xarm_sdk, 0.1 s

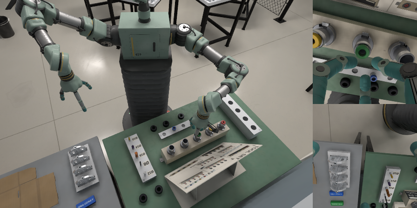R 397 -336 318, 0 0 -100, 0 100 0, 142, tips 0 -82 147, 71 41 147, -71 41 147. L 512 273 163, 0 0 -100, 93 -36 0, 26, tips 0 20 147, 19 -11 146, -19 -10 146. Base. Camera 980 32 1044, -59 2 -80, 3 100 1
right.set_servo_cartesian([397.1, -336.0, 318.1, 179.9, -0.1, 180.0])
right.set_gripper_position(850)
right.move_thumb(0.0, -81.8, 146.7)
right.move_index(70.7, 40.8, 146.7)
right.move_middle(-70.7, 40.8, 146.7)
left.set_servo_cartesian([511.6, 273.5, 163.4, 179.8, 0.0, 68.6])
left.set_gripper_position(158)
left.move_thumb(0.0, 20.4, 146.8)
left.move_index(19.0, -10.8, 146.2)
left.move_middle(-18.7, -10.1, 146.2)
base.move(0.0, 0.0, 0.0)

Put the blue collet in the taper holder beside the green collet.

right.set_servo_cartesian([397.0, -336.2, 318.1, 179.9, -0.1, 180.0])
left.set_servo_cartesian([481.1, 233.7, 143.9, 179.8, 0.2, 68.4])
left.set_gripper_position(252)
left.move_thumb(0.0, 29.4, 147.0)
left.move_index(24.9, -14.2, 146.5)
left.move_middle(-24.7, -14.2, 146.5)
base.move(-0.1, 0.1, 0.0)
